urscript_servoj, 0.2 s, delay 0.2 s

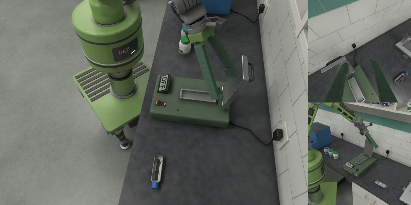R joints -4 21 109 28 20 -40, 738 93 289, 51 19 -84, 34 -94 -1, 94. Torso joints 114. Camera 1029 -373 926, -48 30 -83, 57 82 -4
servoj([-0.0623, 0.3668, 1.9033, 0.4855, 0.3527, -0.6944])
rq_move(84)
set_torso([0.114])

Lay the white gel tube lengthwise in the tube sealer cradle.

servoj([0.0040, 0.4021, 2.0445, 0.5776, 0.0828, -0.6339])
rq_move(92)
